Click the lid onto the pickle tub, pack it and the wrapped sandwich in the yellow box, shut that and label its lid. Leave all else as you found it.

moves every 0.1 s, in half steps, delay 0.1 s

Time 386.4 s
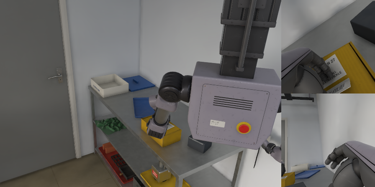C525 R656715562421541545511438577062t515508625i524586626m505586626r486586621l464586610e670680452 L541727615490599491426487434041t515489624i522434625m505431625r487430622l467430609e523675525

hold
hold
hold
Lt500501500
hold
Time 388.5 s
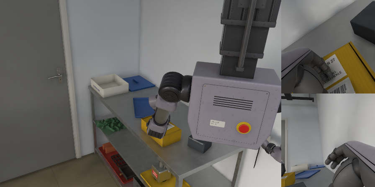C525 R656715562421541545511438577062t515508625i524586626m505586626r486586621l464586610e670680452 L541727615490599491426487434052t513500626i522434625m505431625r487430622l467430609e523675525

Lt499509498
Lt499510497
Lt499507498
hold
hold
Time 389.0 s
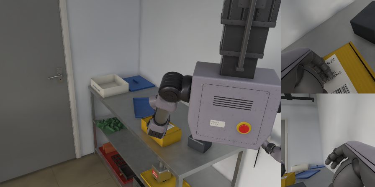C525 R656715562421541545511438577062t515508625i524586626m505586626r486586621l464586610e670680452 L541727615490599491426486434067t511514622i522434625m505431625r487430622l467430609e523675525

hold
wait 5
L506488511505500494500
L513474525513500486500
L517482536517500481500
L517502536517500481500
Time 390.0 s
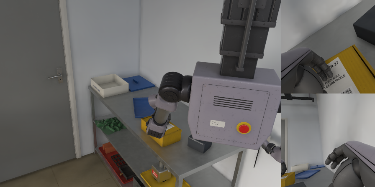C525 R656715562421541545511438577062t515508625i524586626m505586626r486586621l464586610e670680452 L543724619497600497425496433068t511515622i522432625m505431625r487430622l467430609e521674526

L510516522512500488500
L503520508
L500518500
hold
L500490500
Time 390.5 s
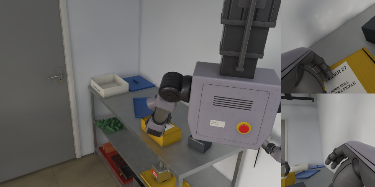C525 R656715562421541545511438577062t515508625i524586626m505586626r486586621l464586610e670680452 L545728623504600504425506434068t511515622i522432625m505431625r487430622l467430609e521674526

L502478495
L522480475
L537496457
L532514464
L510522487
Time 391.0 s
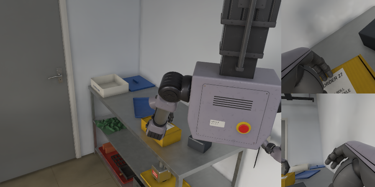C525 R656715562421541545511438577062t515508625i524586626m505586626r486586621l464586610e670680452 L551725617504600504426506433068t511515622i522432625m505431625r487430622l467430609e523678520

L499516502
L499510502
hold
hold
hold
L495464496502500496500
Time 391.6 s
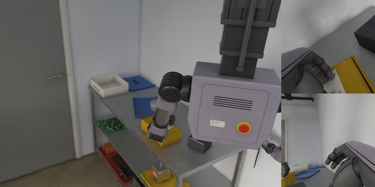C525 R656715562421541545511438577062t515508625i524586626m505586626r486586621l464586610e670680452 L551728617504600504425506434068t511515622i522433625m505431625r487430622l467430609e524678520

L487428490509500491500
L469420477523500473500
L454436460537500457500
L451452454537502455500
L457460459535502456500
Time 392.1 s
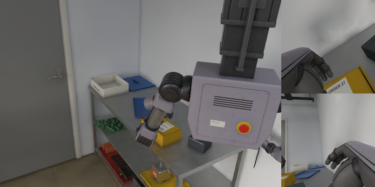C525 R656715562421541545511438577062t515508625i524586626m505586626r486586621l464586610e670680452 L545711611526594524430535438068t511515622i522432625m505431625r487430622l467430609e496675504

L466464469533500460500
L468472473527500468500
L475482482517498477500
L487490494508498488500
hold
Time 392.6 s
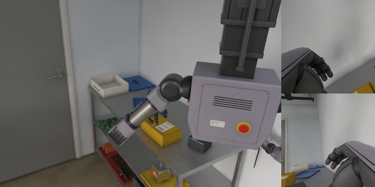C525 R656715562421541545511438577062t515508625i524586626m505586626r486586621l464586610e670680452 L538703604549575545444566450068t511515622i522432625m505431625r487430622l467430609e476663497

hold
hold
hold
hold
hold
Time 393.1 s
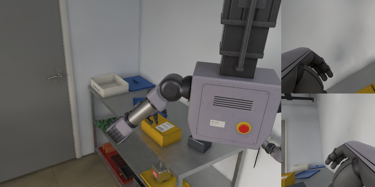C525 R656715562421541545511438577062t515508625i524586626m505586626r486586621l464586610e670680452 L538703604550574545445567450068t511515622i522432625m505431625r487430622l467430609e476663498

hold
hold
hold
hold
hold
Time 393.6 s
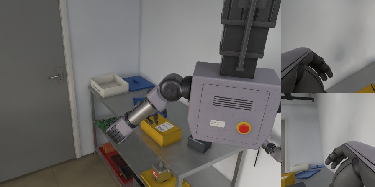C525 R656715562421541545511438577062t515508625i524586626m505586626r486586621l464586610e670680452 L538703604550574545445567450068t511515622i522432625m505431625r487430622l467430609e476663498

done
